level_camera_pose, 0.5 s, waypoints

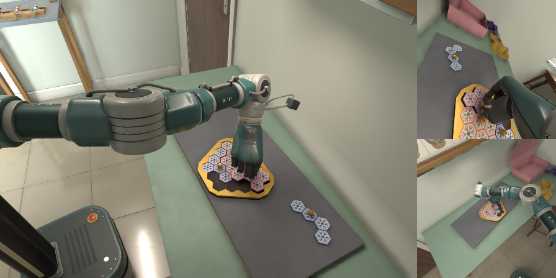R 112 582 439, 1 100 -1, -10 -1 -99, 3, tips 15 34 124, 16 59 126, 6 44 71, -10 41 63, -21 39 57. Camera 636, 0 72 69, 100 0 0
R528645360501600499490499401003t500500500i500500500m500500500r500500500l500500500

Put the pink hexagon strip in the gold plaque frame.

R529648359502600498491498400000t500503500i500498499
